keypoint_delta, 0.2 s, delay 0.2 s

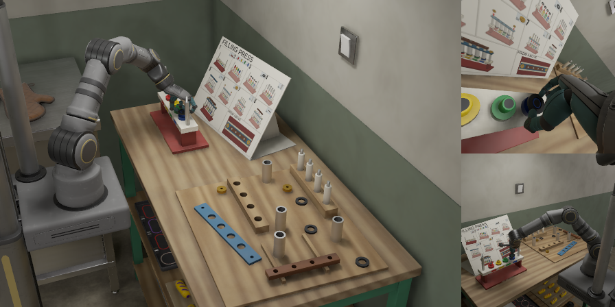R -161 974 1777, 1 100 5, 95 0 -32, 19, tips 14 17 91, 14 60 91, 5 37 53. Base. Camera 1085, 0 54 84, 100 0 0

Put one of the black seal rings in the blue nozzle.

R500510500515499495486499505t501513495i502486494m500500501 B500500500
